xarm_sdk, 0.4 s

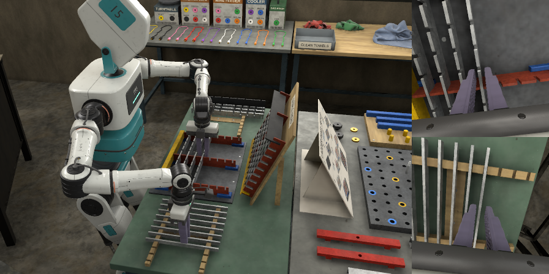R 416 -455 57, 0 0 -100, -8 -100 0, 18. L 407 28 42, 0 0 -100, 100 -7 0, 18. Base. Camera 643 -1403 1082, -13 83 -54, 99 14 -2
right.set_servo_cartesian([415.8, -455.3, 57.3, -180.0, 0.0, -4.8])
right.set_gripper_position(116)
left.set_servo_cartesian([406.6, 28.2, 41.8, -180.0, 0.1, 85.8])
left.set_gripper_position(117)
base.move(0.0, 0.0, 0.0)

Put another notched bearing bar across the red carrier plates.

right.set_servo_cartesian([415.8, -455.3, 57.5, -180.0, 0.0, -4.8])
left.set_servo_cartesian([407.0, 36.0, 77.6, -180.0, 0.2, 87.8])
